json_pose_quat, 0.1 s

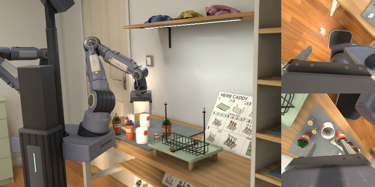R 259 -327 182, 18 8 -98, -34 94 2, 85. L 221 270 288, 0 0 -100, 0 -100 0, 110. Base. Camera -1239 -980 564, 90 39 -17, 39 -92 -4
{"right": {"position": [0.259, -0.327, 0.182], "rotation": [0.095, -0.171, 0.980, 0.025], "gripper": 0.085}, "left": {"position": [0.221, 0.270, 0.288], "rotation": [0.000, -1.000, 0.000, 0.001], "gripper": 0.110}, "base": [0.000, 0.000, 0.000]}

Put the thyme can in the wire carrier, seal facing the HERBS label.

{"right": {"position": [0.263, -0.321, 0.136], "rotation": [0.101, -0.196, 0.975, 0.020]}, "left": {"rotation": [0.001, -1.000, 0.000, 0.001]}}
